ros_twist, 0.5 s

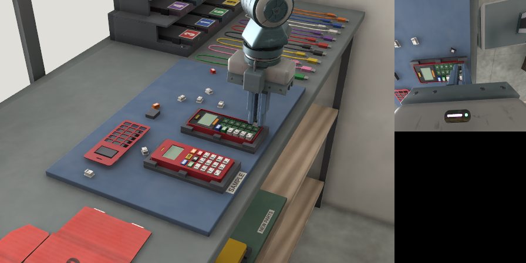R 492 56 54, 0 0 -100, -100 8 0, 7. Camera 301 816 556, 31 -76 -57, -92 -38 0

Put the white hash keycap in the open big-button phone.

twist: {linear: {x: 0.000, y: 0.001, z: -0.015}, angular: {x: 0.00, y: 0.00, z: 0.00}}
gripper: {position: 0.004}
